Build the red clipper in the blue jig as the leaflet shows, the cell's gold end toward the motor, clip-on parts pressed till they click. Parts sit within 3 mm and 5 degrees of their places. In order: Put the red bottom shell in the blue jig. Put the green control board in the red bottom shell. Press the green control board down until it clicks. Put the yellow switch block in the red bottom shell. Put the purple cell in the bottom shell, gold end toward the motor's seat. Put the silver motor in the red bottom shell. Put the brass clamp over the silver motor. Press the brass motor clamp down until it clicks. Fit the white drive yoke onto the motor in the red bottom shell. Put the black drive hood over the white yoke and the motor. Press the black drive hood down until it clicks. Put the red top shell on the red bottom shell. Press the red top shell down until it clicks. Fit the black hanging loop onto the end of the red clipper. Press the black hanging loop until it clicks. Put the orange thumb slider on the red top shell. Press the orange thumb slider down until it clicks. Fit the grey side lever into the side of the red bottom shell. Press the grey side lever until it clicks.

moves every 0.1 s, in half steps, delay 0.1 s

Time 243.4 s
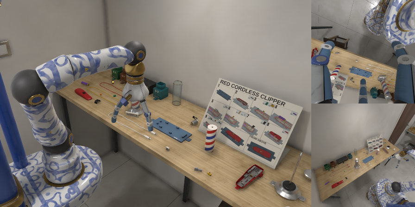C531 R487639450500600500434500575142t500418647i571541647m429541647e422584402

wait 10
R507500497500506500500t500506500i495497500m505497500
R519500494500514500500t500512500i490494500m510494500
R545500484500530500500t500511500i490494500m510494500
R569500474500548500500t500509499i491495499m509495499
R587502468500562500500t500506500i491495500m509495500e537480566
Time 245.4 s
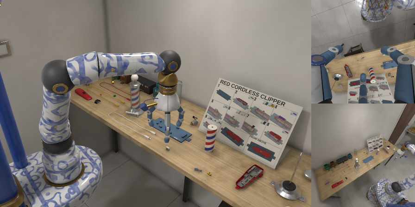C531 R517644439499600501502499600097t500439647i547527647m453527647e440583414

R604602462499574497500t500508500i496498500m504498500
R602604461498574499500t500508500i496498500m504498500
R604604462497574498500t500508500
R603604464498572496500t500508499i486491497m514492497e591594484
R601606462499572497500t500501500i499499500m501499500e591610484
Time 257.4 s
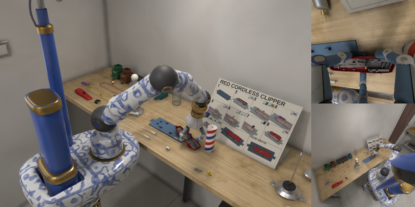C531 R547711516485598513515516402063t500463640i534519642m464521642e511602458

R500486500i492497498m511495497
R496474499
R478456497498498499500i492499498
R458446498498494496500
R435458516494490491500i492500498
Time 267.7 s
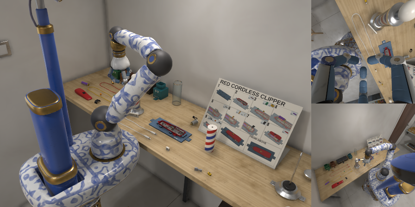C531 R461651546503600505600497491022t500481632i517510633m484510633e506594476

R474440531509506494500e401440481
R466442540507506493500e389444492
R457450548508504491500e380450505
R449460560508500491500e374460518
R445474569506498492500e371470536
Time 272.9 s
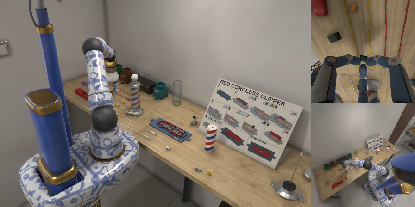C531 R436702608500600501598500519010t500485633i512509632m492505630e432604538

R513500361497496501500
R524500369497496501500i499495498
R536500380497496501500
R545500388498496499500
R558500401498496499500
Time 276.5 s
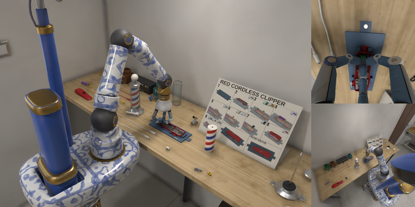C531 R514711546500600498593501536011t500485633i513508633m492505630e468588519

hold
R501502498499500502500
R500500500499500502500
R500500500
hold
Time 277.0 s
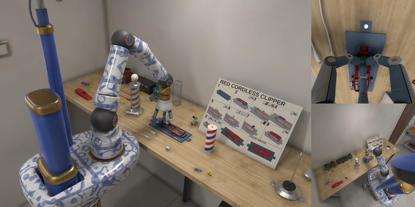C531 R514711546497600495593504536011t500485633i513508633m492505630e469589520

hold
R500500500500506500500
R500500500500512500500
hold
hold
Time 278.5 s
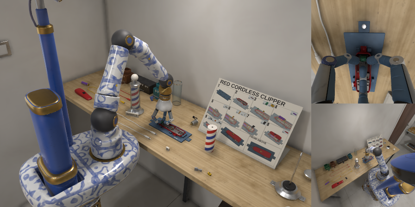C531 R514711546497600495595504531019t500482633i515509633m486508632e469589521

R502486501
R505488503504502498500
R507496507
R509500508505500496500
R510502510505498496500
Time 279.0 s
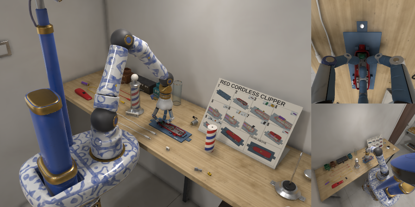C531 R515709547498600497595503530019t500482633i516509633m485509632e468588519

R507502507504500498500
R505506503503500499500
R502510501
R500510500
R497510501
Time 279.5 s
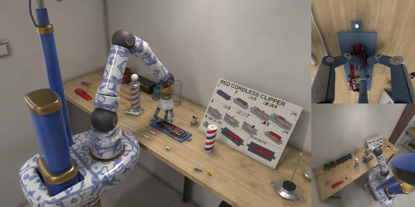C531 R517711549500600500595500531019t500482633i516509633m485509632e469589520

R497512501
R497514501
R500516500t500498503
R500518500
R502520501t500496506m499500501
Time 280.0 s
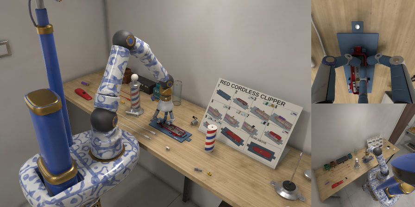C531 R516712548499600500595501531017t500485628i516509633m485509632e470590521

R502520501t500495507
Rt500494509m498501502
Rt500493509
Rt500492510
R503518502t500488511i502501500m495503503
R503508502t500486512m494503503
R503494499499502497500t500485513i502501500m493504503
R499462487499506497500t500485511m497502501
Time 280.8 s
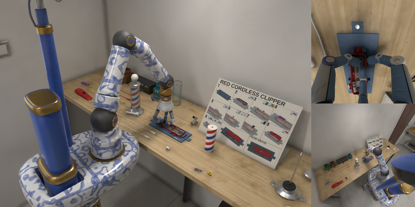C531 R516712549499600500595501531021t500484630i517510633m483510633e470590520

R495434468500514500500t500487508m501500499
R499432434499530502500t500500499m502499499
R502450402496544502500t500508494m502499499
R508472379493554503500t500509493
R514490366492562504500e499484458
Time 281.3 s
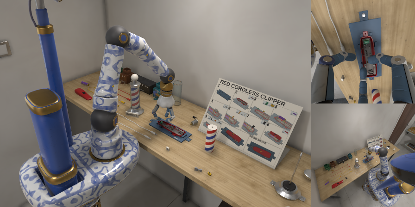C531 R516699536499600500599501511030t500474637i518510633m481511633e465581507

R525498367492566504500
R532500372492566504500
R543500374489566505500
R550502377488566504500
R560502384487566501500
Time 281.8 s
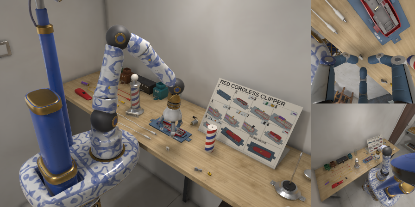C531 R523697501493600496589505454026t500479633i518510633m482511633e469580500

R568500387487566501500
R579500392487564501500
R587504397487564501500
R593512404487562498500
R595524410487560498500e613584505
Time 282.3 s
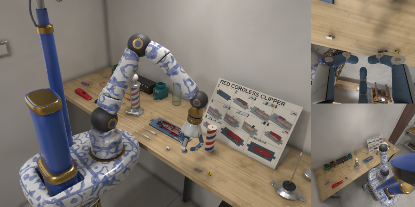C531 R543698472487599492547499412026t500479633i518510633m482511633e490590506

R582544433488548499500
R564560452491534499500
R535550473495520497500
R515530489
R503512499
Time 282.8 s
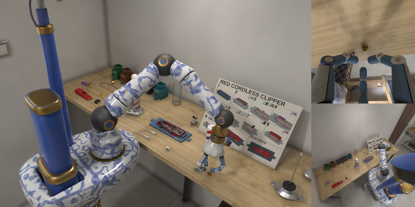C531 R562708456483598489509491401026t500479633i518510633m482511633e514610505

hold
hold
R500500500
R502502501
R504510501
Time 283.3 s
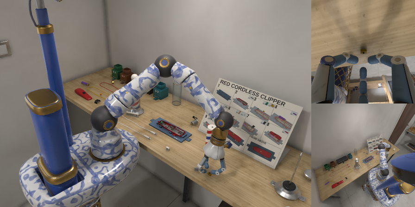C531 R562710456484598489509490401026t500479633i518510633m482511633e514610505

R506518502
R506524502
R503522502
hold
R500504500
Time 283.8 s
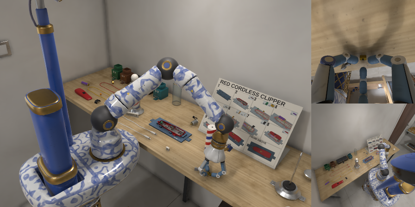C531 R563715456484598489509490401026t500479633i518510633m482511633e516613505

hold
hold
Rt500502500i497498500m503498500
Rt500504500i495497500m505497500
Rt500504500
Rt500504500i496498500m504497500
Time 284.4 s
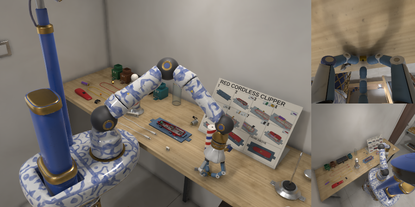C531 R563715456484598489509490401021t500481633i516509633m484509633e516613505

Rt500500499i499499499m501499499
Rt500501498i496497497m503498498
R500498500m503498497
R500488500t500503498i496496497m503498498
R499474502
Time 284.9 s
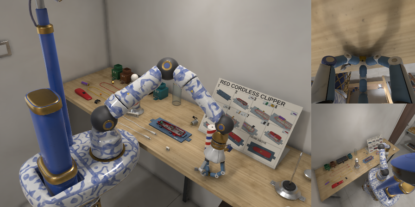C531 R563715456484598489509490401015t500482633i512508633m489506631e516613505

R493448507t500504498i498496498
R484424516500498500500
R464422538501496498500
R446438565504494498500
R432462589505492496500e409442537
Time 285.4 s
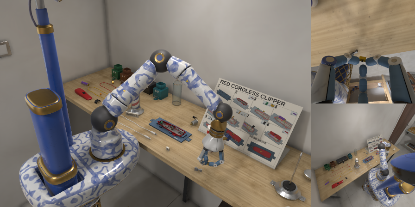C531 R559701460486598489510491401013t500482633i512509632m491505630e507603507

R427486603505492496500e405452537
R429498611505492496500i499495498e406458528
R432500613505490496500e409464520
R440500616506490495500e415472517
R446500621506492495500
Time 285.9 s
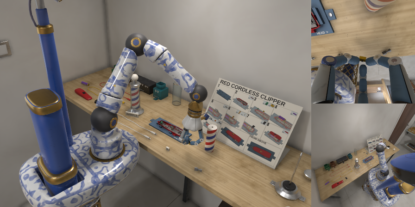C531 R541696487492599493518494402013t500482633i512508632m491505630e482590514

R452500623506492495500
R457502626506490495500
R465512626506490495500
R472526622505492496500
R483546600505494496500
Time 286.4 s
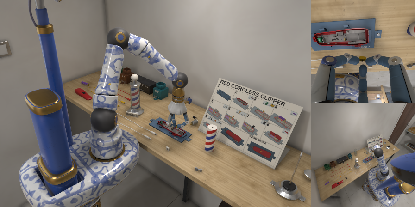C531 R528697520498600497526498403013t500482633i512508632m491505630e464587519

R489560573504496498500
R496548538504498498500
R500530514
R502514501
hold
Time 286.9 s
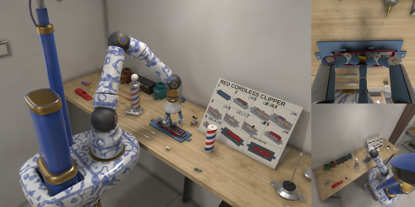C531 R525708537500600499529499404013t500482633i512508632m491505630e464594528

hold
hold
R500500500498494499500
R500502500495484497500
R500502500493480493500
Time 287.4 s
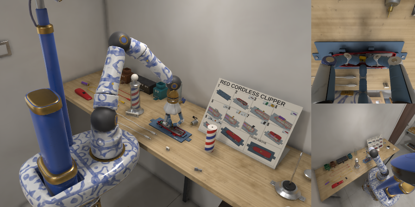C531 R526709537501600499532498405013t500482633i512508632m491505630e464594528

R502504501491478492500
R501504503495482494500
R500504500
R501502498498498499500
R500504500
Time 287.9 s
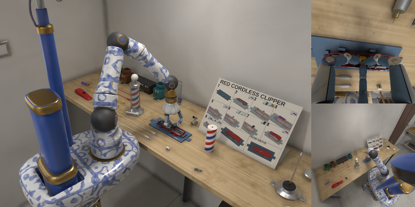C531 R526710537507600494545492411013t500482633i512508633m491505630e462594529

hold
R496502499
R496502499503500502500
R498504499505500506500
R504504498508500510500
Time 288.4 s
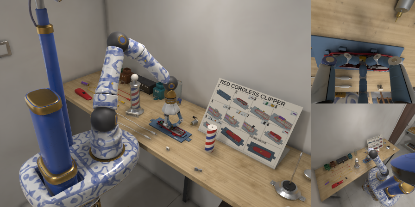C531 R525711537506600495545493411013t500482633i512508633m491505630e462594530

R504504501508500510500
R503502502507500507500
hold
hold
R500500500
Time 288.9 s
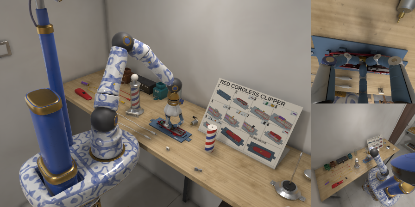C531 R526712537499600500545500411013t500482633i512508633m491505630e467594528

hold
Rt500502499i499498499
Rt500499500i499500500
Ri501500500m499501500
Rt500498500i502501500m498501500
Rt500497500i505502500m494504501
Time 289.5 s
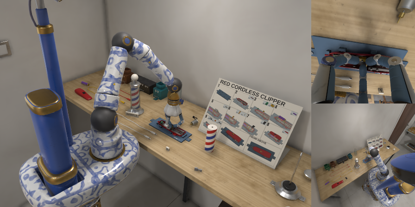C531 R526712538499600500545500411014t500481633i512508633m490505630e467594528

Rt500499500m494504502
Rm495503502
Rm497502501
R500494500
R502482501i501500500
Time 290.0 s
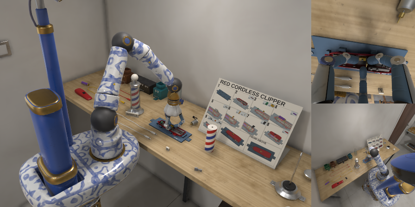C531 R526712538499600500545500411023t500480633i516510632m484509632e467594528

R499456519500496500500
R499424548500492500500e462484488
R495402586500486500500e457488495
R487398622500478500500e464500507
R478416642500472500500
